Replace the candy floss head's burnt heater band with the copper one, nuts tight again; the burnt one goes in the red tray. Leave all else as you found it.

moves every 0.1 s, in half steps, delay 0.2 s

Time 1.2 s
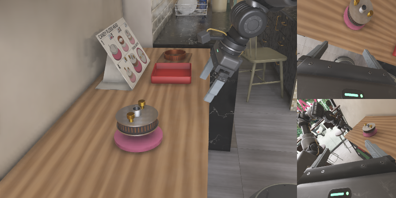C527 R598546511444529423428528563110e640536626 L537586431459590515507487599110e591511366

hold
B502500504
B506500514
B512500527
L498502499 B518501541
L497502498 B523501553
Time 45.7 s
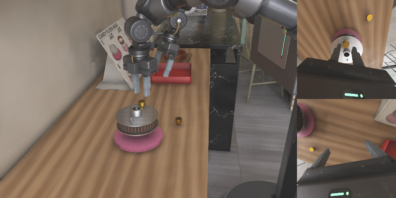C527 R508607522468594489468500595110e536523587 L490605463500600500573500431034e543515431

hold
hold
L502514501500512500500
L503530499500522500500
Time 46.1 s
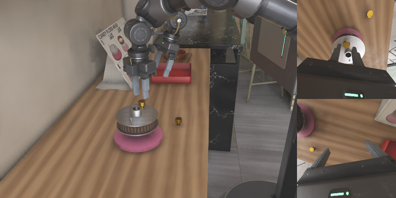C527 R508607522468594489468500595110e536522587 L489606463500600500572500430034e543516432

L501540498500518500500
L498534499
L500522500
hold
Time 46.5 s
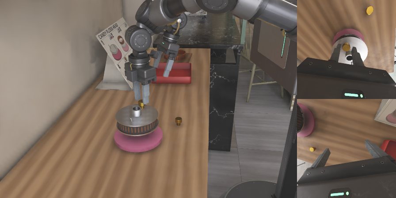C527 R507607522468594489468500595110e536523587 L489613463500600500564500423034e542519431

hold
L502500501500500500467
L500500500
L500500500
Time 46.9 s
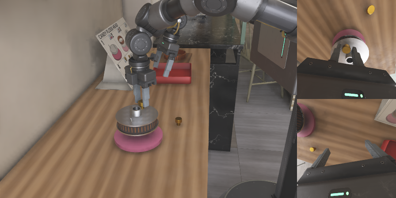C527 R508607522468594489468500595110e536523587 L490613463500600500564500423034e541519431

hold
hold
hold
L500500500500450500500
L500500500500400500500
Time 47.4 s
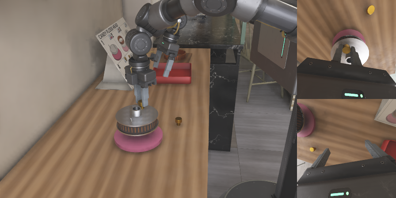C527 R508607522468594489468500595110e536523587 L490613463500600500564500423025e541519431

L500500500500374500500
L500500500500374500500
L501498498502374501500
L501498498502374501500
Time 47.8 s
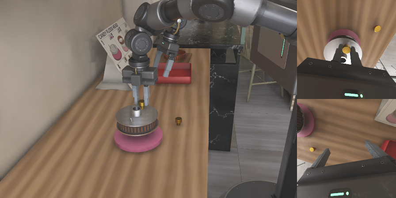C527 R507607522468594489468500595110e536522587 L489613463500600500600500492025e539524429

L501498498500374500500
L503498499500374500500e496514495
L503498499500376500500e501498498
L503498499500374500500e502494501
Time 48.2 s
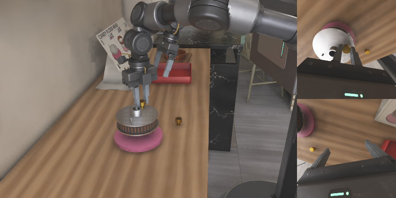C527 R507607522468594489468500595110e536523587 L489613463500600500560500580025e538529427

L503498499500376500500
L503498499500376500500e500500500
L503498499500374500500e502494501
L502498501500374500500e502496501
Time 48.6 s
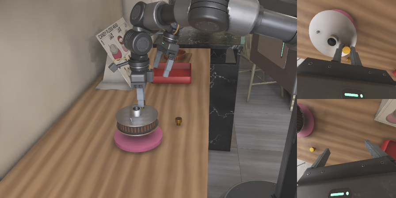C527 R507607522468594489468500595110e536523587 L489613463500600500475500597025e538529426

L503498502500374500500e499504497
L503498502500374500500e500500500
L502498501500376500500e502496501
L502498501500376500500e502496501
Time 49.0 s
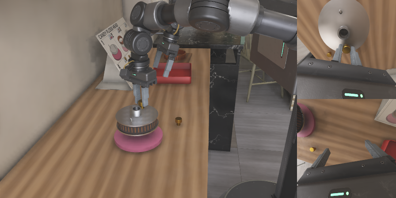C527 R507607522468594489468500595110e536522587 L489613463500600500413500550025e538529426

L502498501500374500500e500502500
L502498501500376500500e500500500
L502498501500374500500e500498500
L502498501500376500500e500498500
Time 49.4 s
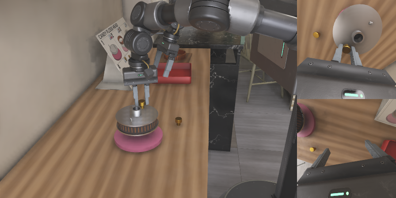C527 R507607522468594489468500595110e536523587 L489613463500600500407500464025e538529426

L502498501500374500500e502496501
L502498501500384500500e502498501
L500498500500422500500
hold
